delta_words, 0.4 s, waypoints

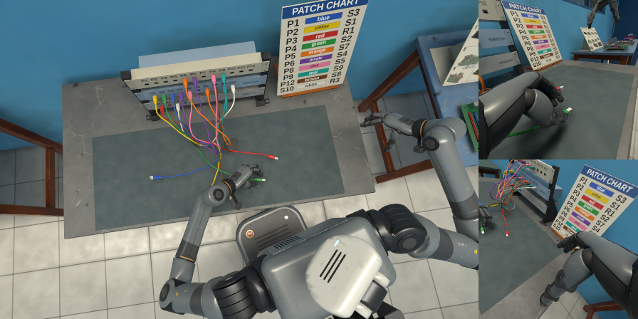R 482 972 298, -24 95 -18, -56 2 83, 96, tips 17 -13 122, 29 106 123, 6 107 125, -18 107 121. L 68 1154 173, 58 81 -2, -37 25 -89, 21, tips 17 -28 124, 25 -65 125, 6 -65 125, -13 -41 67. Base. Camera 1196, 0 98 21, 100 0 0

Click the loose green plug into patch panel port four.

R left 1 away 1 tipaway 0t500500500i500500500m500500500r500500500 L right 4 down 19 near 1 tipleft 1 open 1t501500500i500500500r500500500 B500500500
